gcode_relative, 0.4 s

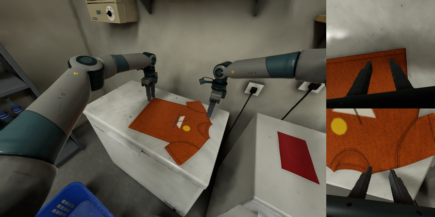R 698 -182 56, 0 0 -100, 97 -26 0, 44. L 798 196 56, 0 0 -100, 97 -25 0, 44. Base. Head 9 40. Camera 141 12 531, 75 11 -65, 15 -99 0

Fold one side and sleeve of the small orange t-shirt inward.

T1 G91 G1 X4.4 Y3.6 Z-23.4
T2 G91 G1 X3.1 Y0.5 Z-23.4 A-0.2 B-0.2 C0.2 S44.0
